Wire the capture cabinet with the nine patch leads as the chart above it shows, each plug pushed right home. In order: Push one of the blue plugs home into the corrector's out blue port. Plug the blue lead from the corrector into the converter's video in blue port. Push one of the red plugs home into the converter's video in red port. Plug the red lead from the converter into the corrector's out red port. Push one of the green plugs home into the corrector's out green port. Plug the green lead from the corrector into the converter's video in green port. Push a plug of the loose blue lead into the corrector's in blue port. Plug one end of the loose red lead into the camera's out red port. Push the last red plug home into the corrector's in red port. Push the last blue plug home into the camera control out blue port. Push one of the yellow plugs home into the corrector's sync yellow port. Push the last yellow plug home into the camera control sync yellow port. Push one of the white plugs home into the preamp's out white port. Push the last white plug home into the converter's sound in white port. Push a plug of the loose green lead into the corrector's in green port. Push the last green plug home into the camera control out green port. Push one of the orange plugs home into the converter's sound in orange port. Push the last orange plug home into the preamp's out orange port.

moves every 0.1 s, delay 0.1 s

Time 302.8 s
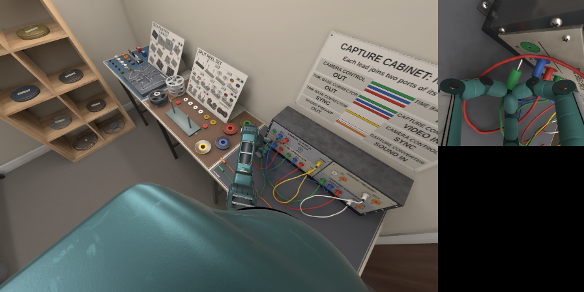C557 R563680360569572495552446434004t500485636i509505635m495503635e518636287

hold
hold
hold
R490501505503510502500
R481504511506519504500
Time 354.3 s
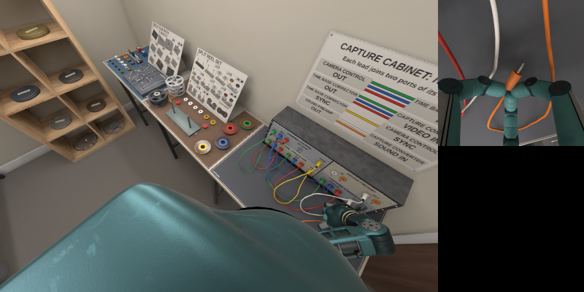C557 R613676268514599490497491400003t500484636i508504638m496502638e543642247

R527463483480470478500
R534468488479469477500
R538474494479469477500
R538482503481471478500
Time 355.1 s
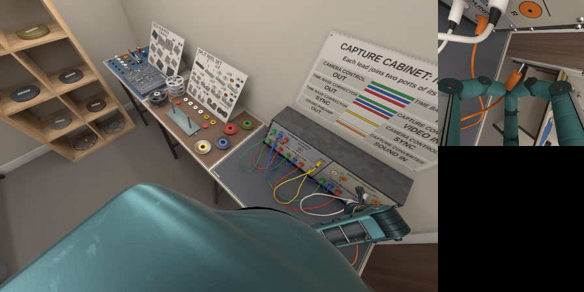C557 R640659268575564482541434436003t500484636i508504638m496502638e546640252

R504501514498496498500
R501499508500499499500
hold
R500500500
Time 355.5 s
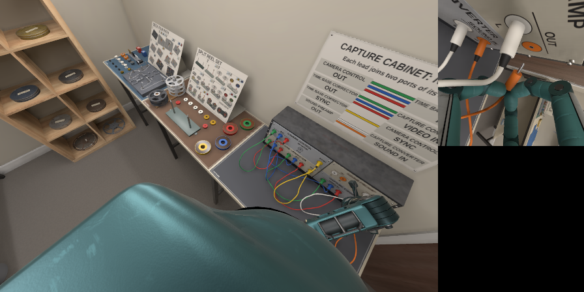C557 R642659273578560484541431441003t500484636i508504638m496502638e547639254

hold
R501500501
R504500503
R507500505499499500500
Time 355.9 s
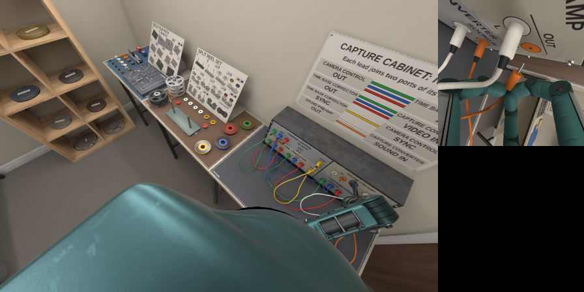C557 R643659273578560484541431440003t500484636i508504638m496502638e547639254

R508500506
R507500506
R505500505
R504499504
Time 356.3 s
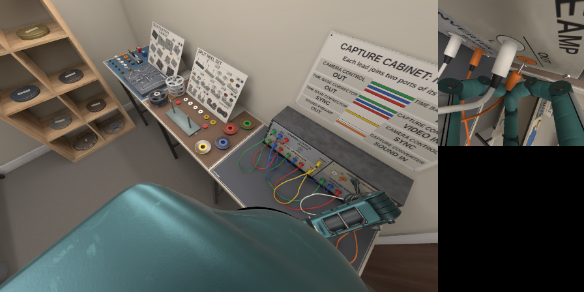C557 R646659276578560484542430441003t500484636i508504638m496502638e550637255

R502499503
R501499503
R500498502501498500500
R498496502501496499500
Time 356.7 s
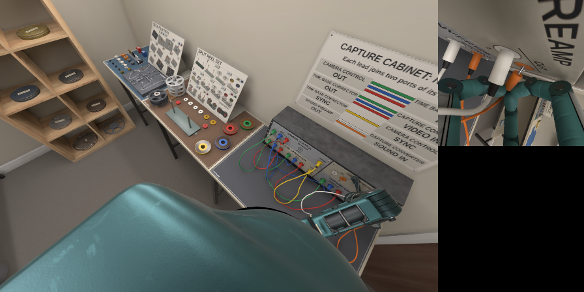C557 R646659277579560486543431442003t500484636i508504638m496502638e550637256

R497494503501495498500
R496493504501494498500
R496492504501493498500
R497491505502493498500
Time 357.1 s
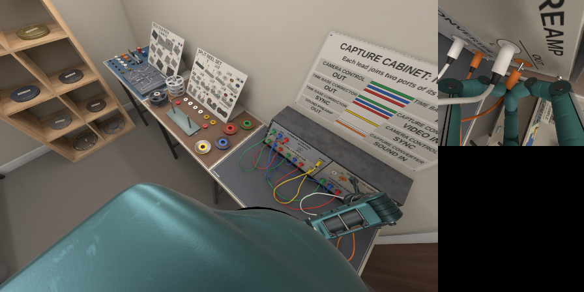C557 R644657278581559493546430445003t500483636i508504638m497502638e549638254

R498492506502494498500
R499492506502494498500
R501494506501495499500
R502497505
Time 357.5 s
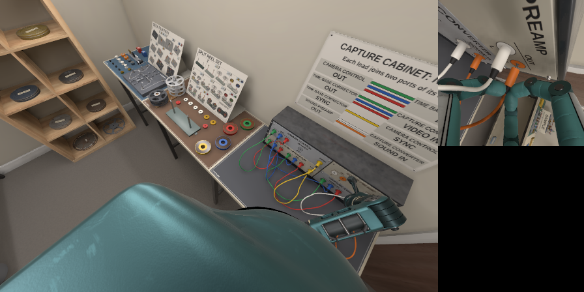C557 R644654279582557500549431447003t500483636i508504639m497502638e548639253

hold
R502499504501499499500
R502499503
hold
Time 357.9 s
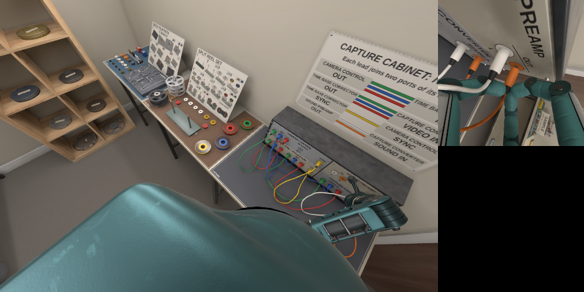C557 R644654280582557501549431447003t500483636i508504639m497502638e549639254

R501499503
Rt500506497
R500499502t500504498i493496494m505497494
R499499501502499500500t500501499i501501496m495503497
R499500501508493498500t500499500i508504498m488507498
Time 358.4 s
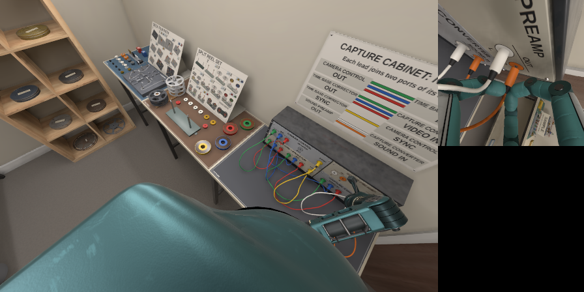C557 R644654279582557502549431447004t500483636i508505638m495503638e548639253

R500501502514486496500i508505498m488507498
R500502503517483495500t500499501i508504499m491505501
R501502503518483495500t500498501i504502500
R502503502518483495500t500499501
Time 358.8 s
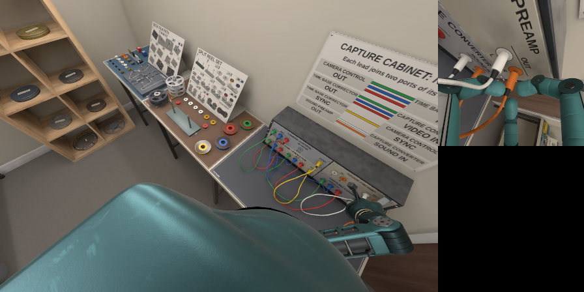C557 R644655282581546537559442444020t500482636i516509636m484509636e546641246

R502503502518482495500
R502503502518483495500
R502502502518484494500t500503500i498499501m502499500
R502501502514490493500t500503499i498499499m503498499
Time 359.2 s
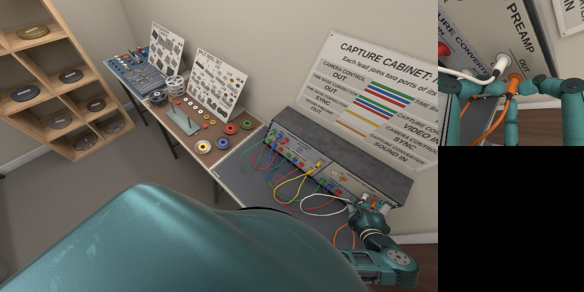C557 R644655283572528563567451445020t500482637i516509636m484509637e549639240

R503500503509497493500t500507496i492496495m508495495
R502501503504500495500t500504500i496498500m504498500
R500501502501500498500t500504501i497498501m503498501
Rt500499501i501501502m500500501
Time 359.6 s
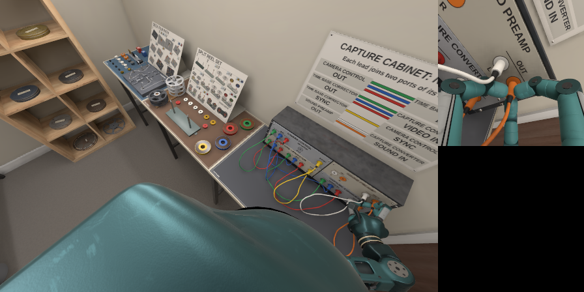C557 R645655284572517567565451442010t500487636i512507635m489507636e549639239

Rt500506495i491495493m510494492
Rt500513488i482490483m519489482
Rm518490483
Rt500510492i485491487m515491487
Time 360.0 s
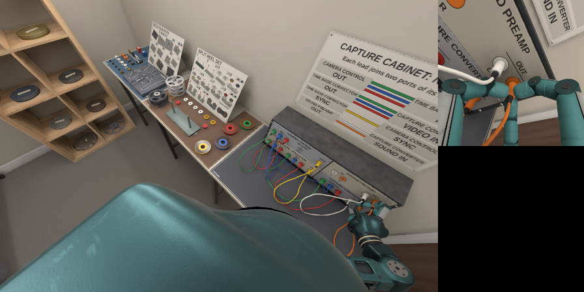C557 R645655284572517567565450442008t500488634i511506635m490506635e549639239

R500502501t500511491i482490484m517490484
Rt500513490i480489482m519489482
R502501502t500515488i479488479m521488479
R503502504
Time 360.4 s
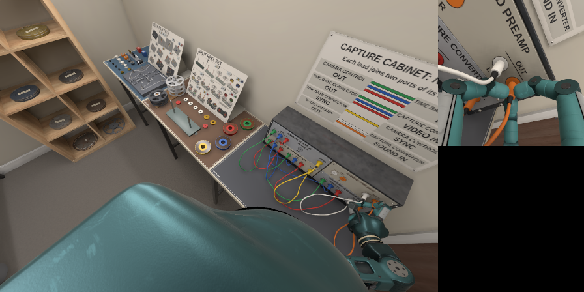C557 R646655284572517567565451442008t500488634i511507634m490506634e550639239

R505502506
R507502508
R509502509
R509502509
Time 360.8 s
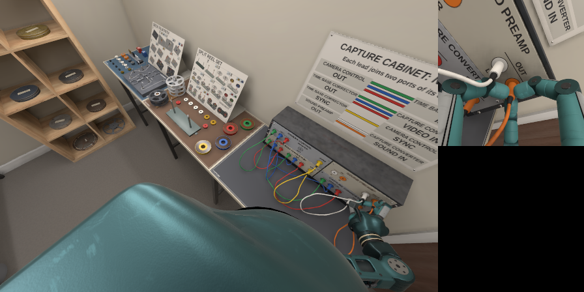C557 R648655286572517567565451442008t500488634i511507633m490506634e552638240

R509502509i479488481m521488480
hold
R509502509
hold
hold
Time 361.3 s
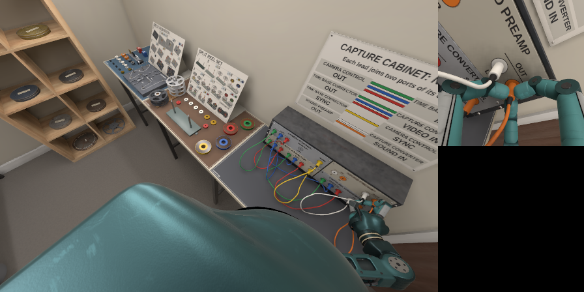C557 R648655286572517567565451442008t500488634i511507633m490506634e553638241

R505502506
R503502503t500511492i483490487m517490486
R501501502t500504497i494496496m507496496
R500501502t500499500i499500500m501500500
R500500502t500498500i501500500m499500500
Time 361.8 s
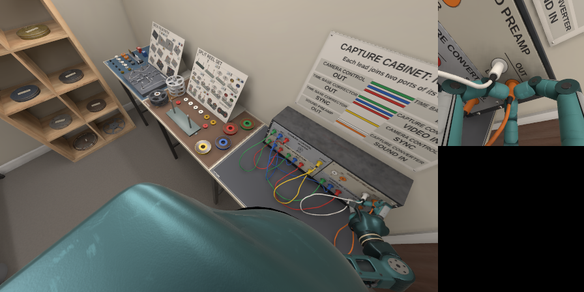C557 R647655285572517567565451442008t500488634i511507634m490506634e551638240

R500500501t500498500i501501500m498501500
R499500501t500498500i502501500
R497499499t500495500i505503500m495503500
R492499493499500501500t500495501i505503501m494504501
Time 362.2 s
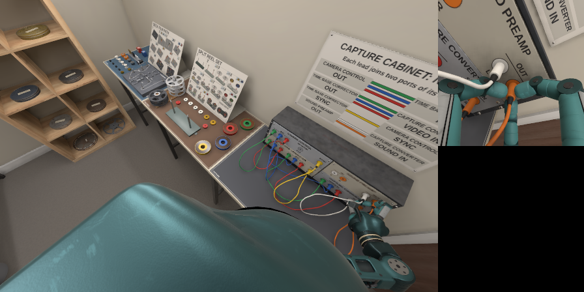C557 R646655285572517567565451443014t500484634i513508634m487508635e550638239

R487499487497500503500t500495501i504502502m493504501
R482497482495500506500t500497502m496502502
R479493480494500508500i502501502m499501501
R480483482499501509500
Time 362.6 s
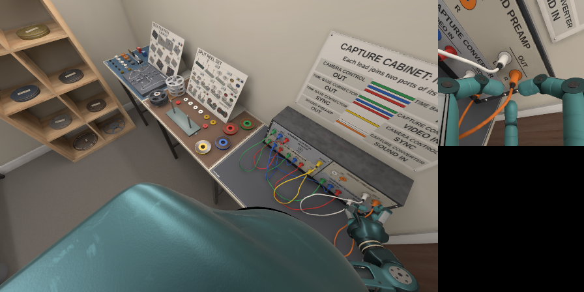C557 R639654278570527566569452446025t500479636i517510635m481511636e546641238

R482472485505502510500t500497500i503502501m498501500
R478459489509503514500t500492500i508504500m493504500
R471451493513504518500t500487503i512507504m489507504
R465449502515505521500t500486508i513508508m487507508
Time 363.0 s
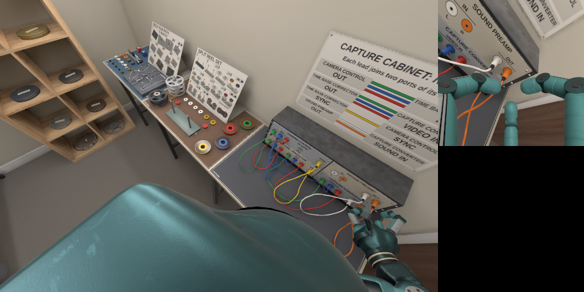C557 R626635273567535566574479436044t500470638i526515638m474515638e544641235

R462452512516505523500
R460456522517505524500m495503505
R460461530517505524500t500499501
R463467535518505525500
